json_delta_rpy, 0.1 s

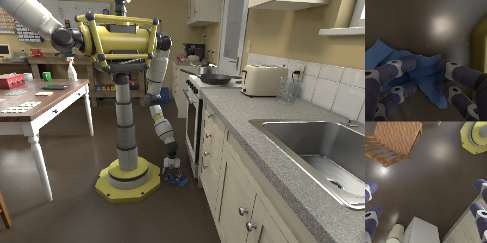R 385 -813 1337, 0 0 -100, 0 100 0, 202, tips 29 -117 235, 29 116 235, -29 116 235, -29 -116 235. L 228 319 25, 0 0 -100, -65 -76 0, 41, tips 29 33 235, 29 -33 234, -29 -34 234, -29 34 234. Camera 1513 -587 1246, -73 57 -38, 61 79 3

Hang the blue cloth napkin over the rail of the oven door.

{"left": {"grip": 0.17, "thumb": {"thumb_x": 0.0, "thumb_y": -2.4, "thumb_z": 0.0}, "index": {"index_x": 0.0, "index_y": 1.4, "index_z": 0.0}, "middle": {"middle_x": 0.0, "middle_y": 1.6, "middle_z": 0.0}, "ring": {"ring_x": 0.0, "ring_y": 2.1, "ring_z": 0.0}}}
